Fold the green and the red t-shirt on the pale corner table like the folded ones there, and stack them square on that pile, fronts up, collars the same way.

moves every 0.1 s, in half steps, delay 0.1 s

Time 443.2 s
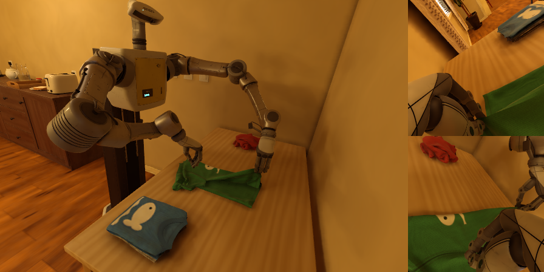C523 R495611439500600500597500526000t519554630i527560636m506554633r489555632e431540355 L570610429500600498528502596000t519450631i525436636m507441634r489444631e546515519

Rt498491502i498497500m500504502 Lt502480490
R502496506 Lt502480490
Lt502480490
R498498501i500498499 Lt502480490
Rt502508497i499494497m500497499 Lt502480490
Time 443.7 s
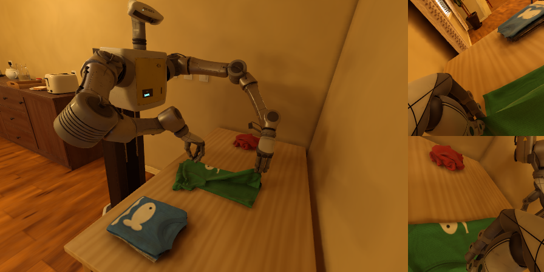C523 R496609441500600500596500529000t518545632i525557636m506558635r489555632e433538356 L570610429500600498528502596000t519450631i525436636m507441634r489444631e546515519

Rt504520491i498488494m500494497 Lt502480490
Rt505523489i497486494m500493497 Lt502480490
R497506497500504500500t504517491i497489495m500496498r500501500 Lt502480490
R493520483500512500500t501504497i498496498m500502500r500504500 Lt502480490
R491532474500518500500t498491501i499503500m500506501r500507500 Lt502480490
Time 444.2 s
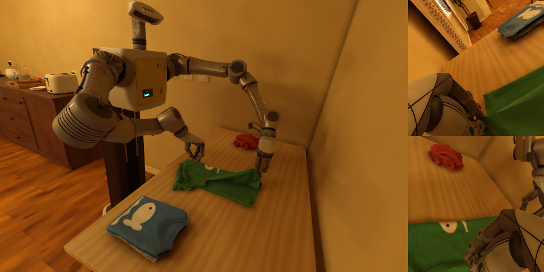C523 R496610439500600500597500526000t519551630i526558635m507555633r489556631e432540355 L570610429499600498528502596000t519450631i525436636m507441634r489444631e546515519

R490536472499520502500t497482503i500511502m500511502r500509500 Lt502480490
R491536474499520502500t497486503i501508502m500507502r500505500 Lt502480490
R493534475500520500500t498488502i500508501m500507501r500506500 Lt502480490
R492532479500520500500t499496501m500503500 Lt502480490
R493528483498522501500t499495501i499505499m500506500r500507500 Lt502480490
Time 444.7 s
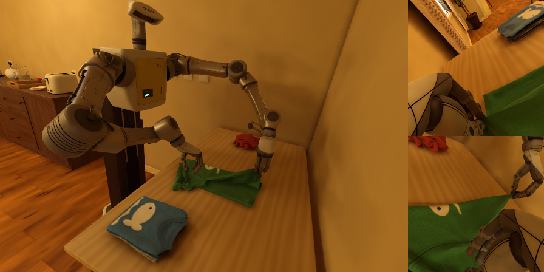C523 R494620432499600500600501508017t516533633i526568637m507566635r489566631e425547356 L570610429500600498528502596000t519450631i525436636m507441634r489444631e546515519

R494526487498522501500t500498500i499502499m500503500r500503500e498522507 Lt502480490
R498524492498520501500t499496500i499505499m500505500r500505500 Lt502480490
R499522496501516502500t499494500i500507500m500507500r500507500 Lt502480490
R498520501t498491500i500510500m500510500r500510500 Lt502480490
R499518502t498490501i500510500m500511500r500511500 Lt502480490
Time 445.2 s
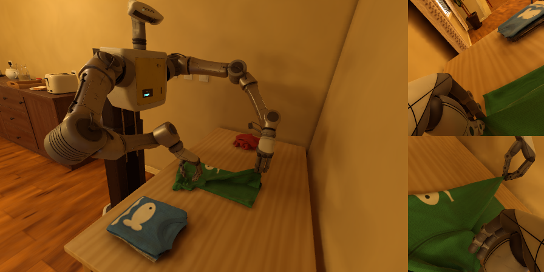C523 R493626429498600501600502493033t515526634i525576636m507575635r489576631e424553358 L570610429500600498528502596000t519450631i525436636m507441634r489444631e546515519

R499516502t498489500i499510499m500511500r500511500 Lt502480490
R501516502t499491500i500508499m500509500r500509500 Lt502480490
R501514502i500505500 Lt502480490
R500512500 Lt502480490
R498510501 Lt502480490
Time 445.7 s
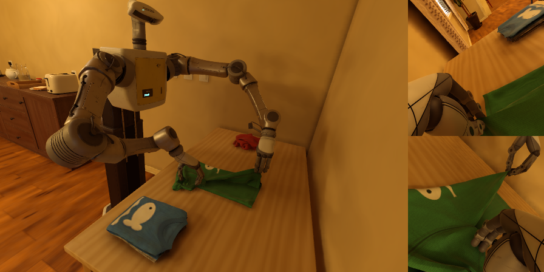C523 R493631429498600501600502493057t513514634i525588635m507588635r489588631e423556359 L570610429500600498528502596000t519450631i525436636m507441634r489444631e546515519

R499508502 Lt502480490
Lt502480490
Lt502480490
Lt502480490
Lt502480490
Lt502480490
Lt502480490
Rt500502500i500498500m500498500r500498500 Lt502480490
R501498502t500506500i500497500m500499500r500495500 Lt502480490
R502498501t501515498i499492499m500496499r500494500 Lt502480490
R502498501t502525496i499486498m500493499r500495500 Lt502480490
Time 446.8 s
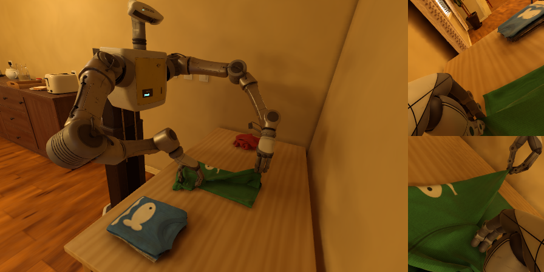C523 R494632429498600501600502493052t513517634i525586636m507587635r489585631e423556359 L570610429500600498528502596000t519450631i525436636m507441634r489444631e546515519

R502498501t502530493i499483497m500490498r500496500 Lt502480490
R504498501t502524493i499485497m500489498r500494500 Lt502480490
R505498503t500512497i499490498m500491499r500492500 Lt502480490
Rt498499501i500497500r500492500 Lt502480490
R502498501t497493504i500501501m500497501r500494500 Lt502480490
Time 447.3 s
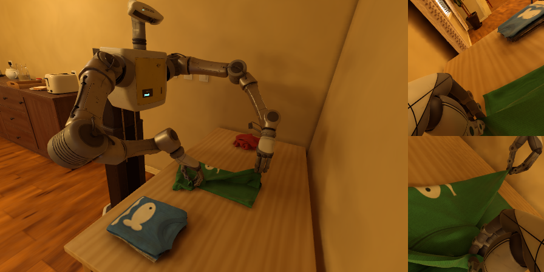C523 R495632429498600501600502493004t519549627i523565632m507573633r489576632e424556359 L570610429500600498528502596000t519450631i525436636m507441634r489444631e546515519

R504498501t497490504i501504502m500500501r500498500 Lt502480490
Rt497487504i501506502m500501501 Lt502480490
R502500501t497486503i501506502m500502501r500502500 Lt502480490
R502500501t498492502i501503501m500501501r500499500 Lt502480490
R505498503t499499501m500501501r500497500 Lt502480490
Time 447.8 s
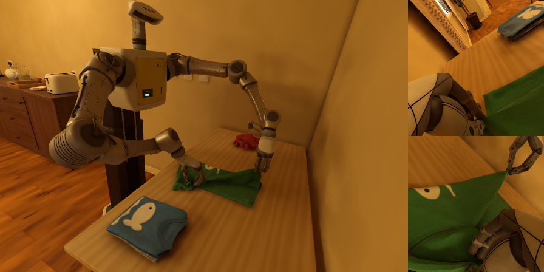C523 R496632429498600501600502493024t516532633i525571635m507573634r489573632e425556359 L570610429500600498528502596000t519450631i525436636m507441634r489444631e546515519

R505498503t501511498i500496499m500498500r500496500 Lt502480490
R504498501t502521494i499490497m500495498 Lt502480490
R504498501t503529489i498485495m500492497r500498500 Lt502480490
R504498501t502522491i498488496r500498500 Lt502480490
R504498501t500514494i499491497m500495499r500498500 Lt502480490
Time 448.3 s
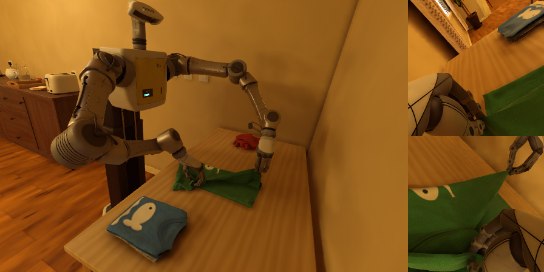C523 R497632429498600501600502493001t519549629i524564633m507567633r489569632e426556359 L570610429500600498528502596000t519450631i525436636m507441634r489444631e546515519

R504498501t500514494i499490497r500497500 Lt502480490
R504498501t500514494i499489497m499497500 Lt502480490
R502498501t501515493i498487496m499496499r500497500 Lt502480490
R502498501t501515493 Lt502480490
Rt501516493i498486496m500496499r500498500 Lt502480490
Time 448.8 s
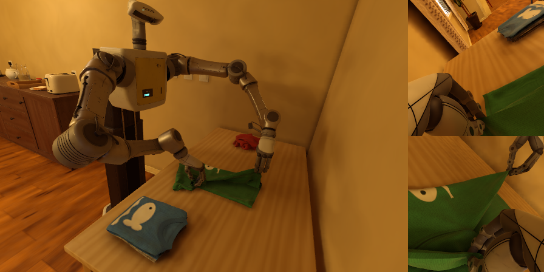C523 R498632429498600501600502493000t519549630i524564634m506564633r489565632e426556360 L570610429500600498528502596000t519450631i525436636m507441634r489444631e546515519

Rt501517492m500496499r500498500 Lt502480490
R501500502t501517492i499485495 Lt502480490
Rt501518492m500496499r500498500 Lt502480490
Rt501519491i498485494m500496499r500498500 Lt502480490
R499498502t501518491 Lt502480490
Rt501519491i498484494m500495498 Lt502480490
Rt501519491 Lt502480490
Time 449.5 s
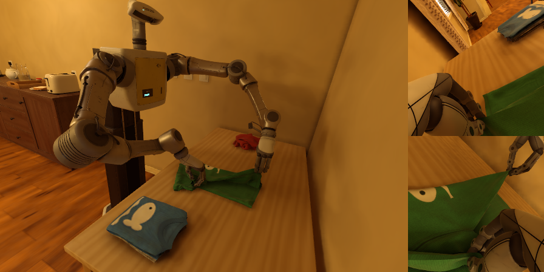C523 R499632429498600501600502493000t519550630i525564635m506562633r489561632e426556360 L570610429500600498528502596000t519450631i525436636m507441634r489444631e546515519

Rt501519491r500499500 Lt502480490
Rt501519491i497483494 Lt502480490
Rt501519491m500495498 Lt502480490
R499496502t501519491e508494500 Lt502480490
R497480505499496498500t502520490r500499500e510484497 Lt502480490
R496464509499492498500t502520490i497482493m500494498 Lt502480490
R495456514499488498500t502520490 Lt502480490
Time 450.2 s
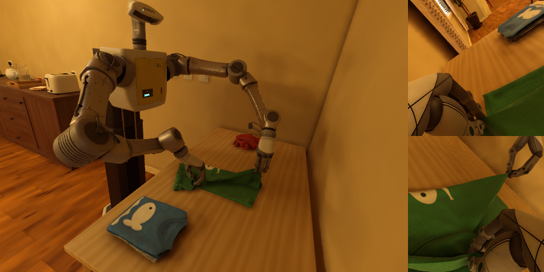C523 R499628430499600500600501496000t519550631i525564635m506561634r489559632e427553359 L570610429499600498528502596000t519450631i525436636m507441634r489444631e546515519

R497456518499488498500t502520490 Lt502480490
R499456519500488500500t502520490r500499500 Lt502480490
R501456520500488500500t502520490 Lt502480490
R504458522499488498500t502520490 Lt502480490
R505458526499486498500t502520490e527470499 Lt502480490
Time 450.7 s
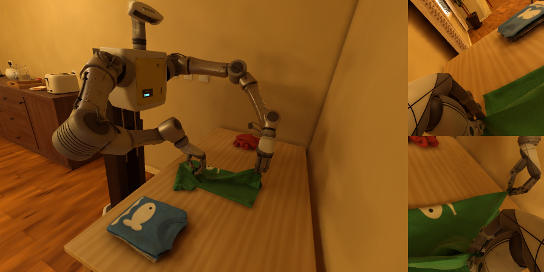C523 R499618434500600500600500507000t519550631i525564635m506561634r489558632e430548357 L570610429499600498528502596000t519450631i525436636m507441634r489444631e546515519

R506458528500484500500t502520490e531464500 Lt502480490
R507458531500480500500t502520490 Lt502480490
R510458535500478500500t502520490 Lt502480490
R511458540500478500500t502520490 Lt502480490
R515458546500478500500t502520490 Lt502480490
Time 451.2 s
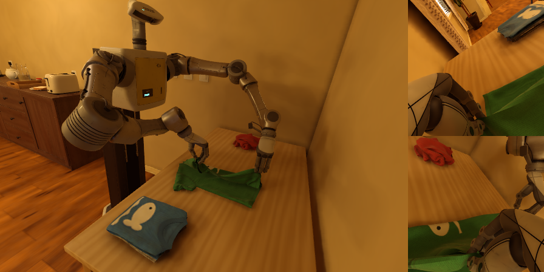C523 R501607442500600500597500524000t519550631i525564635m506561634r489558632e438539358 L570610429500600498528502596000t519450631i525436636m507441634r489444631e546515519

R518460549500478500500t502520490 Lt502480490
R521460552500478500500t502520490e555464518 Lt502480490
R518464551500480500500t502520490e553466521 Lt502480490
R511476534500488500500t502520490e538474517 Lt502480490
Rt502520490e511490503 Lt502480490
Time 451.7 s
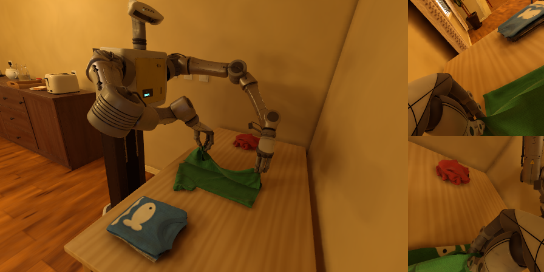C523 R506599453500600499592500540000t519550631i525564635m506561634r489558632e451532362 L570610429499600498528502596000t519450631i525436636m507441634r489444631e546515519

Rt502520490 Lt502480490
Rt502520490 Lt502480490
Rt502520490 Lt502480490
Rt502520490 Lt502480490
R499498502500498500500t502520490 Lt502480490
Rt502520490 Lt502480490
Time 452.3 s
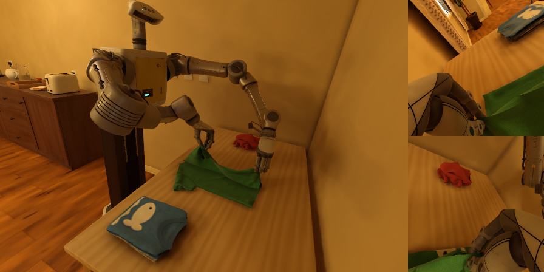C523 R506598453500600500592500540000t519550631i525564635m506561634r489558632e450532362 L570610429500600498528502596000t519450631i525436636m507441634r489444631e546515519

R499498502500500500500t502520490 Lt502480490
Rt502520490 Lt502480490
R502498506t502520490 L500498506t502480490
R510490522500496500500t502520490 L507498517t502480490
R520482542500494500500t502520490 L512498530t502480490
R525480553500492500500t502520490 L517498539t502480490
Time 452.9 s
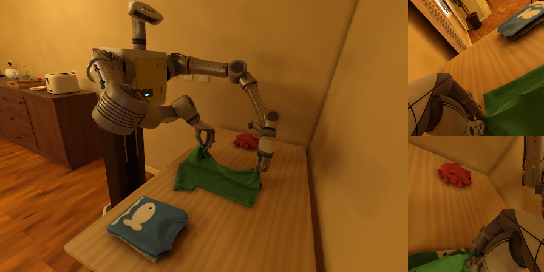C523 R508597456500600500591500542000t519550631i525564635m506561634r489558632e455531364 L571610431500600498528502596000t519450631i525436636m507441634r489444631e546514521

R523486554500492500500t502520490 L517500541t502480490
R522490550500492500500t502520490 L516500537t502480490
R523492547500494500500t502520490e548490539 L513500534t502480490
R523494547500494500500t502520490 L513500534t502480490
R524496549499494498500t502520490 L515502533t502480490
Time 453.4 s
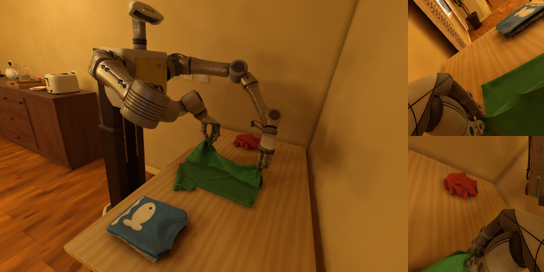C523 R515595469499600500588501547000t519550631i525564635m506561634r489558632e468529374 L576610440500600498528502596000t519450631i525436636m507441634r489444631e548514528

R522502550499494498500t502520490 L515506533t502480490
R522506548500494500500t502520490 L515508533t502480490
R523514547502494499500t502520490 L513512534t502480490
R523520547502494499500t502520490 L513516532t502480490
R522526548t502520490 L514520529t502480490
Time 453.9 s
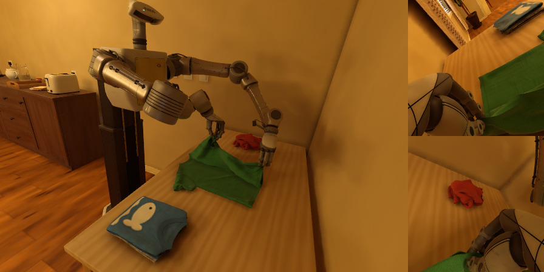C523 R521597481500600500585500552000t519550631i524564635m506561634r489558632e477532384 L580613448499600498528502596000t519450631i525436636m507441634r489444631e549517533

R521528546499496498500t502520490e528518542 L514522529t502480490
R520530544499494498500t502520490e524522541 L512522528t502480490
R519530540t502520490e519526538 L511520526t502480490
R517530539502498499500t502520490e516526537 L508520523t502480490
R516532537t502520490 L508520521t502480490
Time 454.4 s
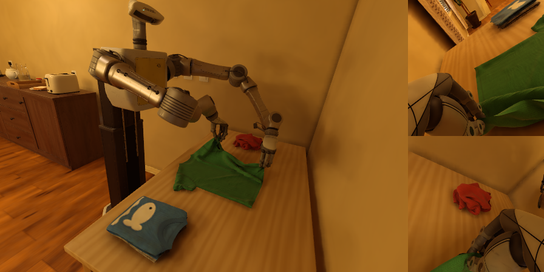C523 R528605492500600499583501555000t519550631i524564635m506561634r489558632e483538395 L585619455499600498528502596000t519450631i525436636m507441634r489444631e550522537

R516534535t502520490 L507522519t502480490
R515536533t502520490 L507522519t502480490
R513536534t502520490 L507522517t502480490
R513538532t502520490 L506522515t502480490
R512542530t502520490 L504522513t502480490
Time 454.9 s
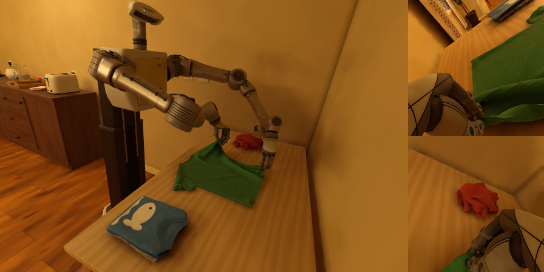C523 R532614501499600500583501556000t519550631i524564635m506561634r489558632e486546405 L587625460499600498528502596000t519450631i525436636m507441634r489444631e549528538

R511540524t502520490 L503520512t502480490
R504524515t502520490 L500512506t502480490
Rt502520490 Lt502480490
Rt502520490 Lt502480490
Rt502520490 Lt502480490
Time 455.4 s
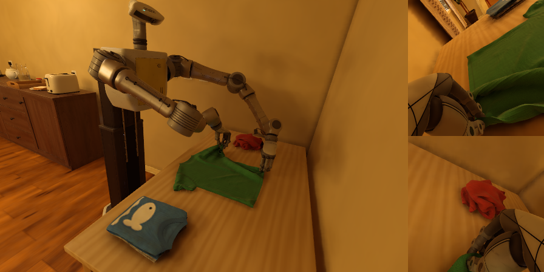C523 R535621506500600500583500556000t519550631i524564635m506561634r489558632e486551409 L588629462499600498528502596000t519450631i525436636m507441634r489444631e549531538

Rt502520490 Lt502480490
Rt502520490 Lt502480490
R497498497t502520490 L498498499t502480490
Rt502520490 L497496497t502480490
Rt502520490 Lt502480490
R498498499t502520490 Lt502480490
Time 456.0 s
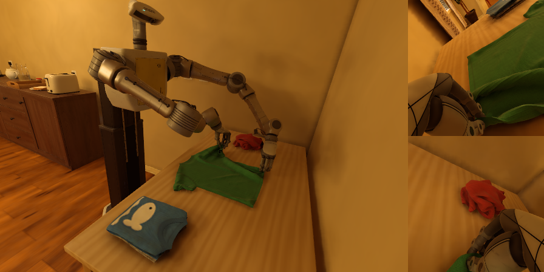C523 R534621505500600500583500556000t519550631i524564635m506561634r489558632e486551409 L588629461499600498528502596000t519450631i525436636m507441634r489444631e549531538

Rt502520490 L496498501t502480490
Rt502520490 Lt502480490
Rt502520490 Lt502480490
Rt502520490 L499498502t501483492i497518493m499506497r500499500
Rt502520490 L500498506t500494498i499511496m499503499r500497500
Rt502520490 L501496510t498510503i500502499m500496501r500492500
Rt502520490 L501496510t497513504i500499500m501495501r500493500
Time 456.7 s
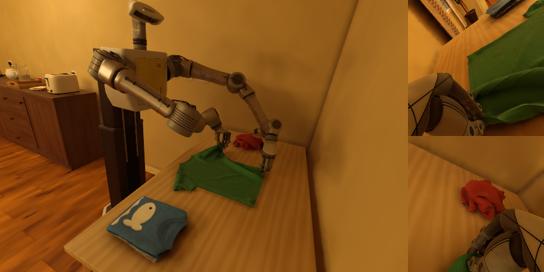C523 R535621505500600500583500556000t519550631i524564635m506561634r489558632e486551409 L589629463499600498528502596000t519451631i526437636m506440635r489441631e549531539

Rt502520490 L500496508t497515503i499499499m501495500r500494500
Rt502520490 L498496507i500497500m500497500r500496500
Rt502520490 Lt499504500i500498500m500498500
Rt502520490 L497496503i500498500r500498500
Rt502520490 L492490502506500498500t500502500i500497500m500497500r500497500
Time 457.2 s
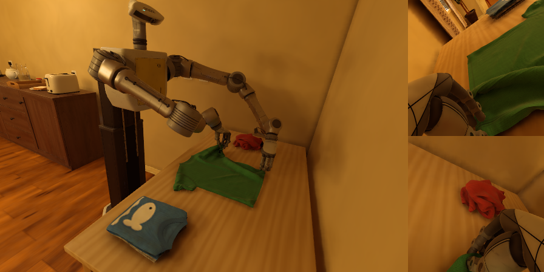C523 R535621505500600500583500556000t519550631i524564635m506561634r489558632e486551409 L589628464499600498528502596014t516465634i525435635m507435635r489434631e549530540

Rt502520490 L488484501513500496500i500497500m500497500r500497500
Rt502520490 L483474498519500495500t500503500i500497500m500497500r500497500e502466483
Rt502520490 L477466500521500494500i500498500m500498500e502458485
Rt502520490 L477466500521500494500t500503500i500497500m500497500r500497500e500456479
Rt502520490 L479472498521500494500t499505500i500494500m500494500r500494500e497464474
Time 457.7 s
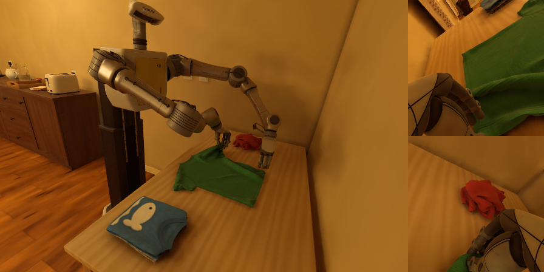C523 R535621505500600500583500556000t519550631i524564635m506561634r489558632e486551409 L586622465504599513527487595022t515468634i525431635m507431635r489430631e550519537

Rt502520490 L479486493515500496500t499508500i500491500m500491500r500491500e499486473
Rt502520490 L484496488508500498500t498510500i500490500m500489500r500489500e499508482
Rt502520490 L485508483t498511500i500489500m500489500r500489500e498522484
Rt502520490 L482516478t499509500i500492500m500492500r500492500e496530485
Rt502520490 L482520478e495532483
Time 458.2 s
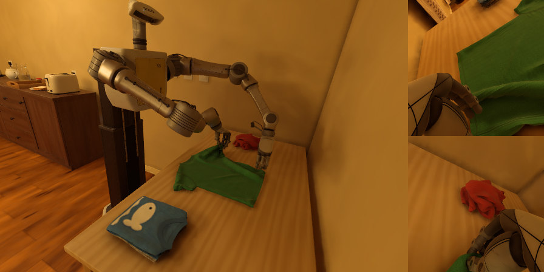C523 R535621505500600500583500556000t519550631i524564635m506561634r489558632e486551409 L582623462506598520527479594050t513482634i525416635m507416635r489415631e549519534

Rt502520490 L486518481e495528481
Rt502520490 L491518490
Rt502520490 L495518495
Rt502520490 L496518501
Rt502520490 L499514502
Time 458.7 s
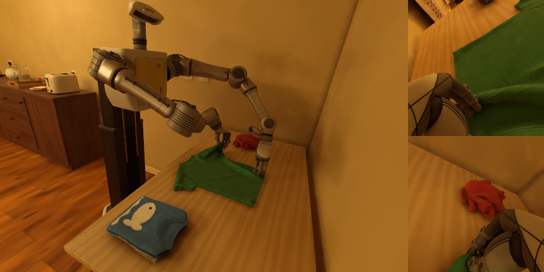C523 R535621505500600500583500556000t519550631i524564635m506561634r489558632e486551409 L580628460506598520527479594053t513484634i525415635m507414635r489414631e549523531

Rt502520490 L499508504
Rt502520490 L502502506
Rt502520490 L503500512
Rt502520490 L505498519
Rt502520490 L507498525
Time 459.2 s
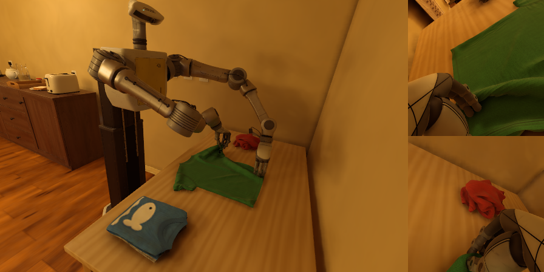C523 R535621505500600500583500556000t519550631i524564635m506561634r489558632e486551409 L581630462506598520527479594053t513484634i525415635m507414635r489414631e549525533

Rt502520490 L509498526
Rt502520490 L509498526
Rt502520490 L511496526
Rt502520490 L511498526
Rt502520490 L509498525
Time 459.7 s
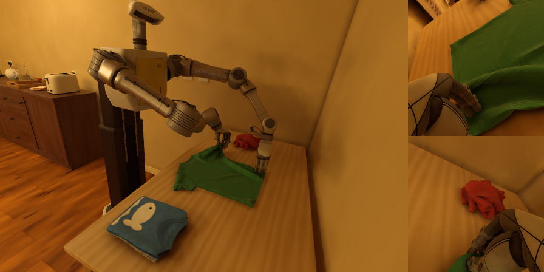C523 R535621505500600500583500556000t519550631i524564635m506561634r489558632e486551409 L585630469506598519527480594053t513484634i525415635m507414635r489414631e550525538

Rt502520490 L509498525
Rt502520490 L509498525
Rt502520490 L509500525
Rt502520490 L508498523
Rt502520490 L508498521
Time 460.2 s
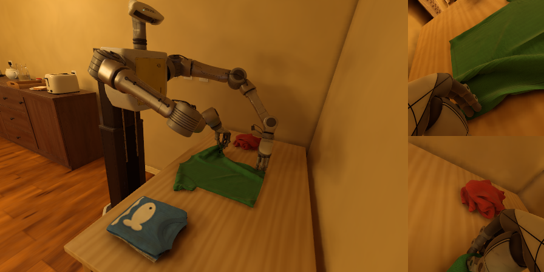C523 R535621505500600500583500556000t519550631i524564635m506561634r489558632e486551409 L588630475506598519527480594053t513484634i525415635m507414635r489414631e550525542

Rt502520490 L505498519
Rt502520490 L504494515
Rt502520490 L503486512
Rt502520490 L502474508
Rt502520490 L502462508
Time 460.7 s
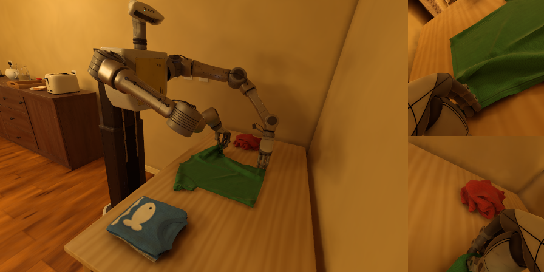C523 R535621505500600500583500556000t519550631i524564635m506561634r489558632e486551409 L590628479506598519527480594054t513484634i525415635m507414635r489414631e550524545

Rt502520490 L502452506
Rt502520490 L499448504
Rt502520490 L501456502
Rt502520490
Rt502520490 L498494501
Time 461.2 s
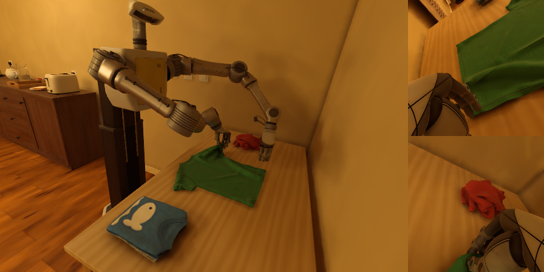C523 R534621505500600500583500556000t519550631i524564635m506561634r489558632e486551409 L591618480506598519527480594054t513484634i525415635m507414635r489414631e551516548

Rt502520490
Rt502520490
Rt502520490 Lt500498500i500501500m500501500r500501500
Rt502520490 L497504488496502501500t500499500
Rt502520490 L494514472490504503500t500498500
Rt502520490 L494522462487506506500t501497500i500503500m500503500r500503500
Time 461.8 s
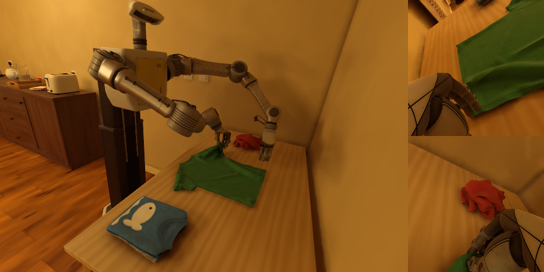C523 R534621505500600500583500556000t519550631i524564635m506561634r489558632e486551409 L591619479506598518528481594052t513483634i525415635m507415635r489415631e551519547

Rt502520490 L494522462485508506500t500493499m500501500r500505500
Rt502520490 L495520468485508504500t500499500i500501500r500501500
Rt502520490 L494520472484508502500t500498500i500502500m500503500r500502500
Rt502520490 L496520478485508504500t500498500i500505500m500505500r500504500
Rt502520490 L495520481485506504500
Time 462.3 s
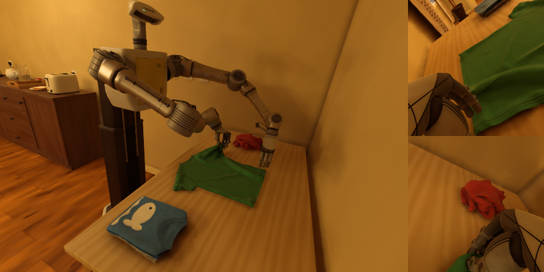C523 R535621505500600500583500556000t519550631i524564635m506561634r489558632e486551409 L590625470501600504535495594045t514479634i525418635m507418635r489418631e549532543

Rt502520490 L496518485488504503500t500496500i500502500m500501500
Rt502520490 L495516489t500501500m499500500
Rt502520490 L493516491t500498500i500501500m500501500
Rt502520490 L493514491t501489498i499507499m500504499
Rt502520490 L494516493t500499500i500501500m500501500
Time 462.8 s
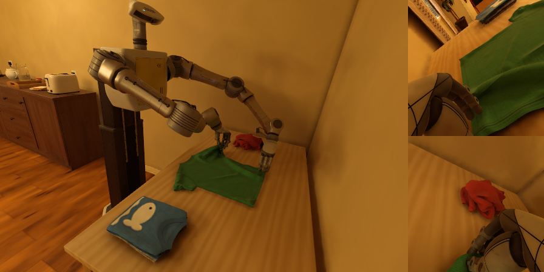C523 R535621505500600500583500556000t519550631i524564635m506561634r489558632e486551409 L589630466499600498538502593038t514476634i525422635m506421635r489422631e547539541

Rt502520490 L497514497
Rt502520490 L498510499t499506501
Rt502520490
Rt502520490
Rt502520490
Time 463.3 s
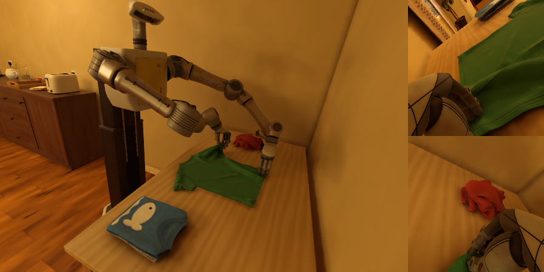C523 R535621505500600500583500556000t519550631i524564635m506561634r489558632e486551409 L589633466499600498538502593037t514476634i525423635m506422635r489422631e547542539

Rt502520490 Li500499500
Rt502520490
Rt502520490 Lt500498500i500501500m500502500r500502500
Rt502520490 L495498497t500495499m500501500r500505500
Rt502520490 Lt500499500i500499500m500500501r500502500
Rt502520490 L495498495t500498500i500502500m500502500r500502500
Rt502520490 Lt500496500m500501500r500503500
Rt502520490 L495498495t500501500i500499500r500501500
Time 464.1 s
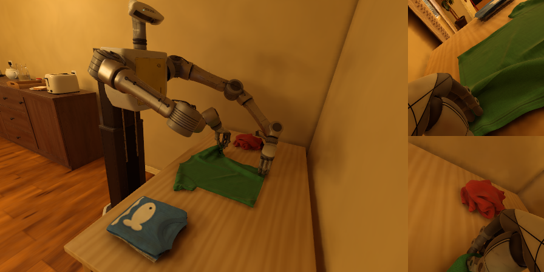C523 R535621505500600500583500556000t519550631i524564635m506561634r489558632e486551409 L589633465499600498538502593031t515473634i525426635m506425635r489426631e547542539

Rt502520490 L495498495t500498500i500501500m500503500r500503500
Rt502520490 Lt501497500i500503500m500504500r500503500
Rt502520490 L495498497r500505500
Rt502520490 L495498495t501496500i500503500m500504500
Rt502520490 L495498495t501497500i500504500m500504500r500504500
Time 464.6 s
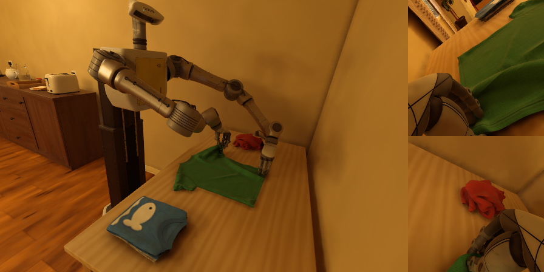C523 R535621505500600500583500556000t519550631i524564635m506561634r489558632e486551409 L588633464499600498538502593023t515468634i525429635m506429635r489432631e546542538

Rt502520490 L495498495t500497500m500504500
Rt502520490 L495498495t500497500i500503500m500504500r500504500
Rt502520490 L495498495t501497500i500503500m500504500
Rt502520490 L495498495t501497500i500503500m500504500r500504500
Rt502520490 L495498495t501497500i500503500m500504500
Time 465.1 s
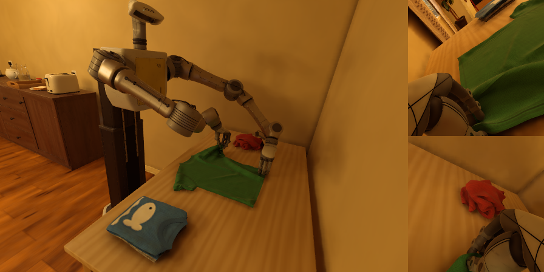C523 R535621505500600500583500556000t519550631i524564635m506561634r489558632e486551409 L588633462499600498538502593013t516464634i525434635m506435635r489436631e546542538

Rt502520490 Lt501497500i500503500m500504500r500505500
Rt502520490 L495498497t500497500i500503500m500504500r500505500
Rt502520490 Lt500497500i500503500m500504500r500505500
Rt502520490 Lt500497500i500503500m500504500r500506500
Rt502520490 Lt501497500i500503500m500504500r500506500
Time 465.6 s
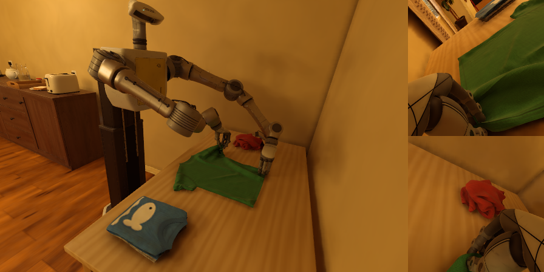C523 R535621505500600500583500556000t519550631i524564635m506561634r489558632e486551409 L588633462499600498538502593004t517460634i525439635m506441635r489444632e546542537

Rt502520490 Lt501497500i500503500m500504500
Rt502520490 Lt501496500i500503500m500504500
Rt502520490 Li500504500m500505500
Rt502520490 Lt501495500m500505500
Rt502520490 L496500501t501494499i500505500m500501499
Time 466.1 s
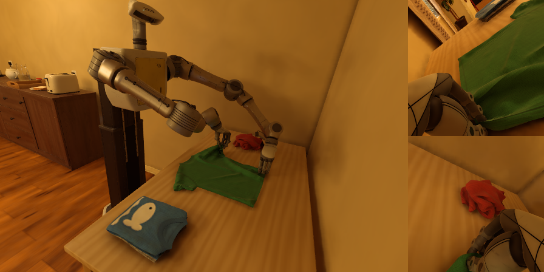C523 R534621505500600500583500556000t519550631i524564635m506561634r489558632e486551409 L588633462499600498538502593000t517459635i525442635m506445636r489448632e546542537

Rt502520490 Lt500498499i500505500
Rt502520490 L496502501500500500500i500506499
Rt502520490 Lt501489497i499505498m500504499
Rt502520490 Lt503476492i497510495m500507497
Rt502520490 Lt504466485i496515492m499510495
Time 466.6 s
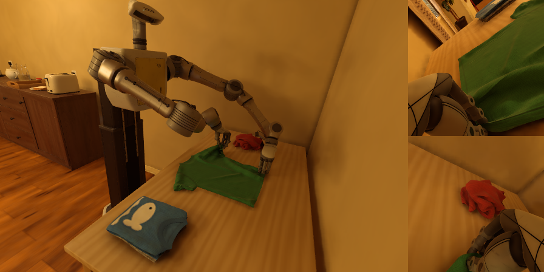C523 R535621505500600500583500556000t519550631i524564635m506561634r489558632e486551409 L588633462499600498538502593000t517458635i525444636m507445636r489448632e546542537

Rt502520490 Lt504465484i496518492
Rt502520490 Lt504467484i495518492
Rt502520490 Lt504467484
Rt502520490 Lt504467484i501521490
Rt502520490 Lt504467484
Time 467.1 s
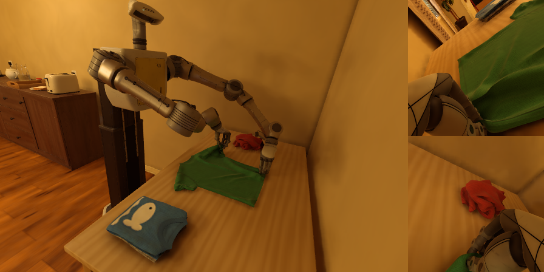C523 R534621505500600500583500556000t519550631i524564635m506561634r489558632e486551409 L588633462499600498538502593000t517456635i520441636m505446635r489448632e546542537

Rt502520490 Lt504468484
Rt502520490 Lt504468484i496519491
Rt502520490 Lt504469485i494517492
Rt502520490 Lt504469485
Rt502520490 Lt504469485i497520491
